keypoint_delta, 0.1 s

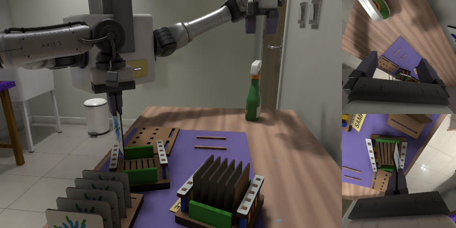R -142 197 629, 0 100 0, -92 0 -39, 2. L 312 35 990, 0 100 0, 39 0 -92, 94. Base. Camera 413, -1 32 95, 100 3 0

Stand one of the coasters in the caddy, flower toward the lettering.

R501509519496500495503500504 L500500500 B500500500
